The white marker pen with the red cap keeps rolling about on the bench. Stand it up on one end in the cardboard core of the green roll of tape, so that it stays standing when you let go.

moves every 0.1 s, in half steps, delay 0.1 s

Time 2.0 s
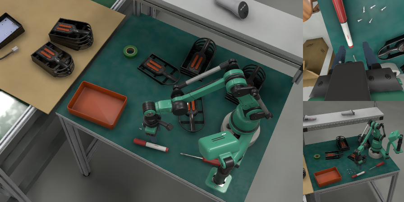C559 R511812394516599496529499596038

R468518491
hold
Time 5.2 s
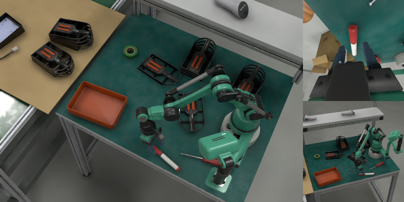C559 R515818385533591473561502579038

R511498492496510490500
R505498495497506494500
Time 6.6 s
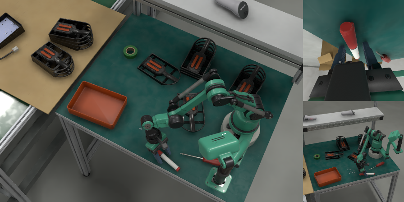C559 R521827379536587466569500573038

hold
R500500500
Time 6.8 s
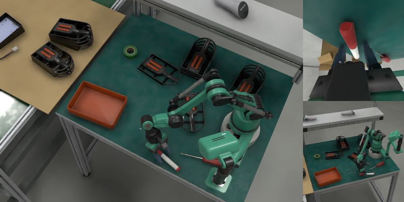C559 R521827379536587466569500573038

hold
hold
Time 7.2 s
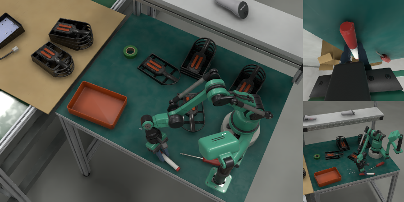C559 R521827379536587466569500573016

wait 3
R498488502500500502500
R497476509503500504500
R492468526507502507500
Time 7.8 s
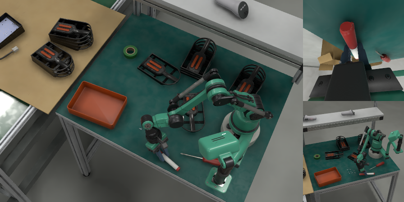C559 R521826379536587466569500573016

R485468547514502510500
R479472572521502515500
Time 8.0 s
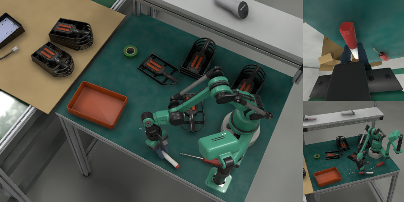C559 R520823382534588468569500572016

R473478594526504522500
R470482602528504524500
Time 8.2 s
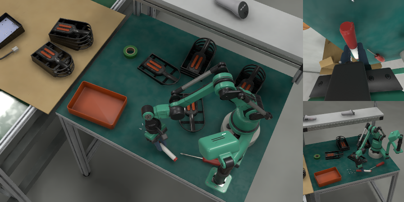C559 R518819389529592474570499572016

R469482608530504525500
R469482610530504525500
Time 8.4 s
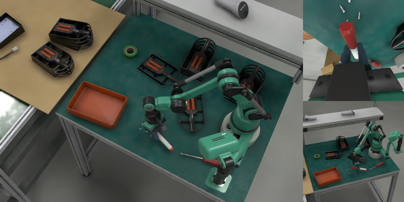C559 R515817400520596483571498570016

R468484606530504525500
R467482609532504525500
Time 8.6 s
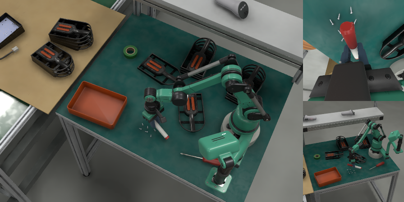C559 R512815412511599493572497569016

R467482611532504525500
R467480611531504527500
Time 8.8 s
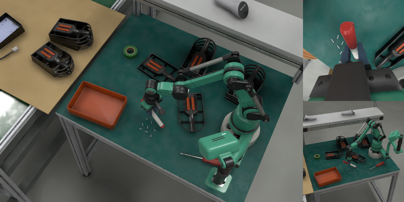C559 R508813423501600505574496567016

R468480606531504527500
R468480606530504525500
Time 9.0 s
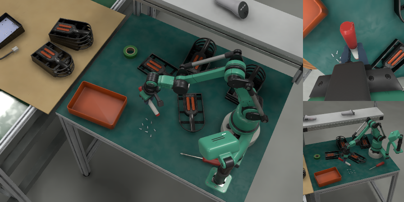C559 R505811435492598516575496566016

R468480606530504525500
R469478608530504525500
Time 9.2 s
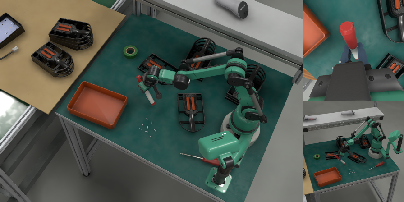C559 R501809447483595527577495564016

R467478611531506527500
R468478606530504525500
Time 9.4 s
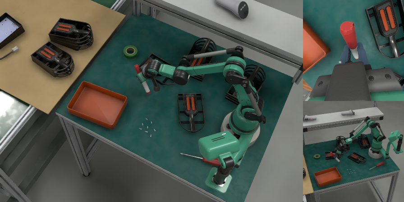C559 R498807459475589538578496562016

R468478606530504525500
R469482608531504527500
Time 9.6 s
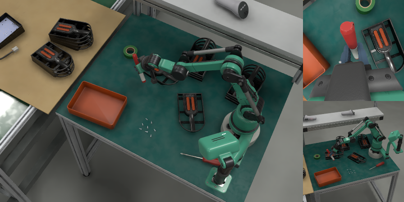C559 R495804470468582548579496561016

R470488604530504525500
R472496602530504525500
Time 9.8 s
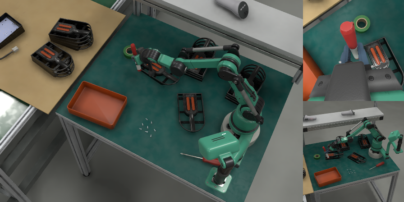C559 R492802482461573557581497559016

R474500593528504524500
R481502570519504517500
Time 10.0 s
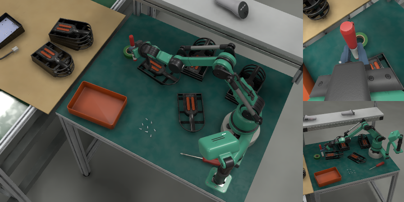C559 R489802493456562565582498558016

R486504549514502512500
R492504524
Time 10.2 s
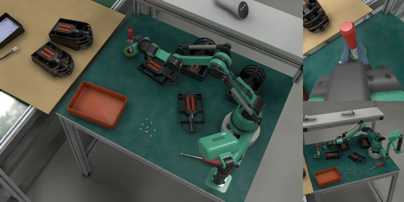C559 R487802501453554570583499556016

R497502507503500504500
hold
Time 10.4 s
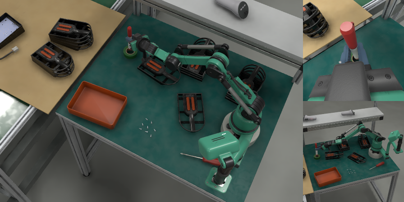C559 R486802504452550572583499556016

R500500500
R500502500
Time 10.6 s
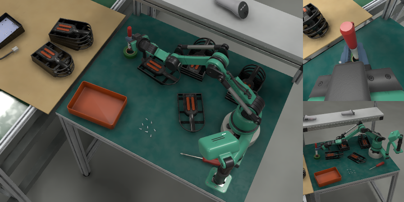C559 R485802504451550572583500556016

R502514500
R502528500498502498500
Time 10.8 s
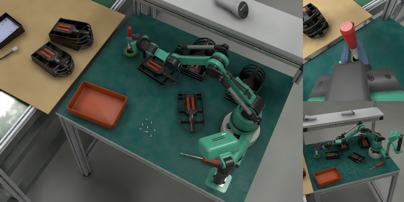C559 R486803504451550572583500556016

R502532500
R500530500
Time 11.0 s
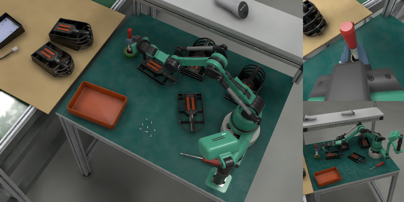C559 R486806504452551572583500555016

R500522500
R500516500
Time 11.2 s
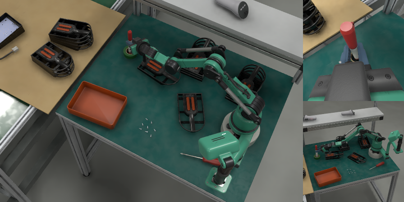C559 R486809504452551572583500555016

R500510500
hold
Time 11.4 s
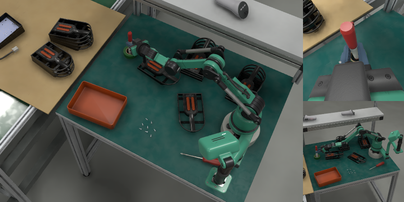C559 R486811504452551572583500555016

R500502500
hold
hold
R500502500500500500531
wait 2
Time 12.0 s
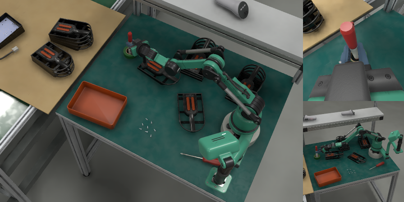C559 R486811504452550572583500555016

hold
hold
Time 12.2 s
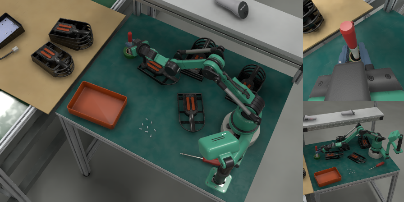C559 R486811504452550572583500555033

hold
R505496491500500500510
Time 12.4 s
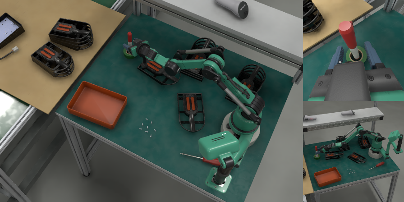C559 R486811504452550572583500555047

R515492477
R528484459500500500520
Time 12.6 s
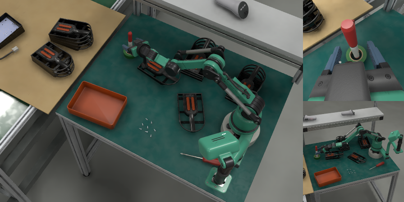C559 R487810502452550572583500555057

R539478441
R542476436
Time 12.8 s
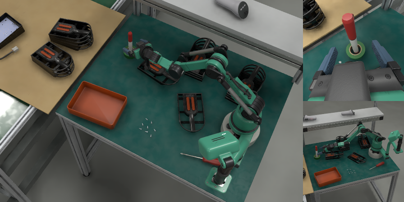C559 R490808497452550572583500555076

R539478441
R531482451
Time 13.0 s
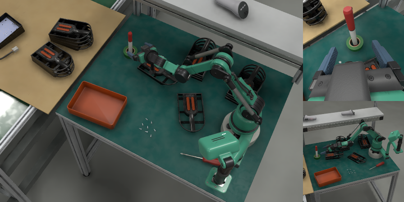C559 R495806490452550572583500555076

R523488466
R515492479
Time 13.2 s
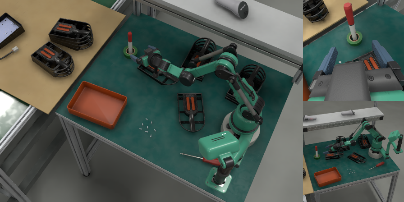C559 R498804486452550572583500555076

hold
hold
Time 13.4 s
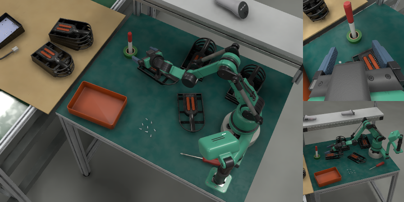C559 R499803484452550572583500555076

hold
hold
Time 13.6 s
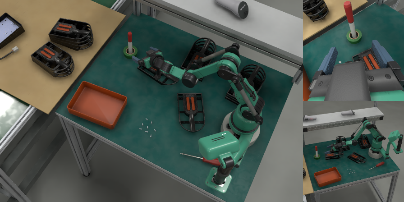C559 R499803484452550572583500555076

hold
hold
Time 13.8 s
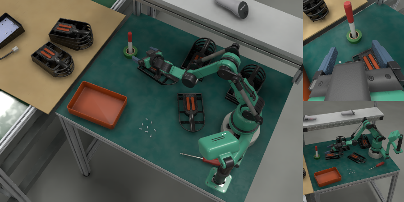C559 R499803484452550572583500555076

hold
hold
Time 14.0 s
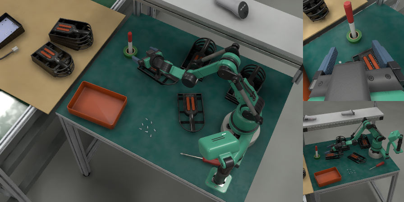C559 R499803484452550572583500555076

hold
hold
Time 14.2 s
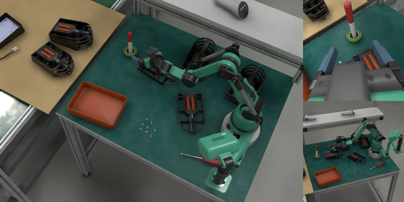C559 R499803484452550572583500555076

done
